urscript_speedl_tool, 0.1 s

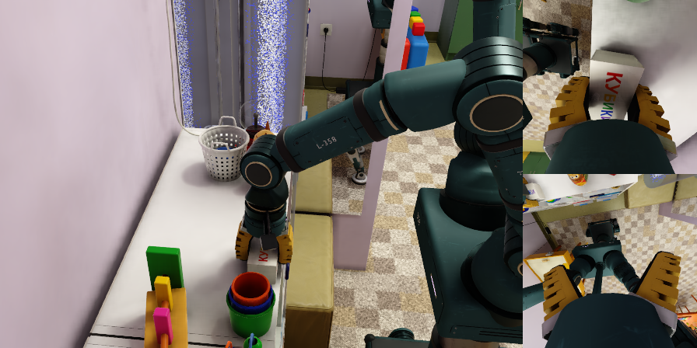R 200 262 990, 0 100 0, 10 0 99, 87. L 10 648 675, -1 100 0, -99 -1 10, 48. Camera 679, 0 58 82, 100 -1 0

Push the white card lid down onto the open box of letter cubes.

speedl(in_tool([0.000, 0.000, 0.000, 0.00, 0.00, 0.00]), a=5) # right
rq_move(1) # right
speedl(in_tool([0.000, 0.000, 0.000, -0.05, 0.01, -0.01]), a=5) # left
rq_move(145) # left
